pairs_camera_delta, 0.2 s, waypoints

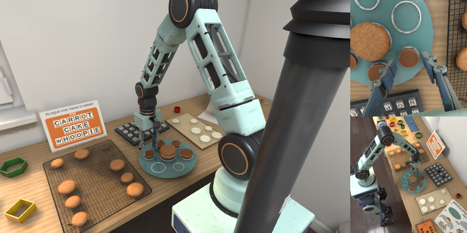R -116 137 914, -4 86 51, -70 35 -63, 56. Base. Camera 647, 3 -86 -50

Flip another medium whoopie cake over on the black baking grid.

position x=-4 y=-23 z=-18 rotation rx=-2.1 ry=+3.3 rz=+0.2 | base forward=+0 left=+0 turn_left=+0.0
